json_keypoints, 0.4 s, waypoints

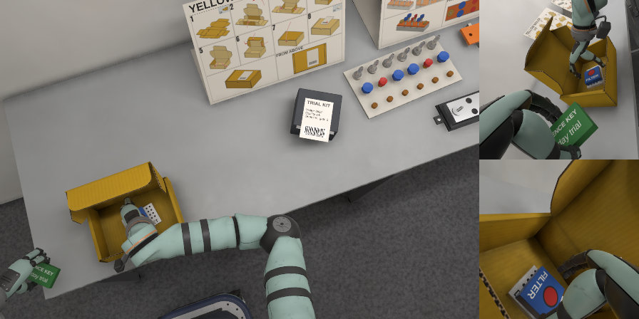R 484 -5 895, 0 0 -100, 97 24 0, 74, tips 13 -4 105, 18 82 105, 3 82 105. L 421 210 1002, 4 -4 -100, -76 64 -5, 40, tips 13 -13 104, 17 -65 105, 4 -66 105. Base. Camera 271 -212 1932, 26 -9 -96, -32 -95 0
{"right": {"points": [484.0, -4.5, 1014.9, 438.8, -16.3, 894.8, 529.8, 6.6, 894.9], "thumb": [12.7, -4.2, 104.6], "index": [17.6, 82.2, 105.2], "middle": [3.5, 82.4, 105.3]}, "left": {"points": [416.3, 213.9, 1122.1, 398.4, 228.9, 1000.7, 444.0, 190.4, 1003.9], "thumb": [12.8, -13.2, 104.3], "index": [17.4, -65.2, 105.1], "middle": [4.1, -65.8, 105.4]}, "base": [0.0, 0.0, 0.000]}

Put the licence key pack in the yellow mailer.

{"right": {"points": [461.7, -29.7, 1070.2, 416.8, -42.2, 950.1, 507.3, -17.8, 950.3], "thumb": [12.8, -3.5, 104.6], "index": [17.5, 81.9, 105.2], "middle": [3.6, 82.1, 105.3]}, "left": {"points": [416.2, 214.0, 1122.2, 403.9, 224.4, 1001.2, 438.3, 195.3, 1003.6], "thumb": [14.0, -28.9, 101.4], "index": [17.1, -55.5, 103.4], "middle": [4.4, -59.9, 104.4]}}
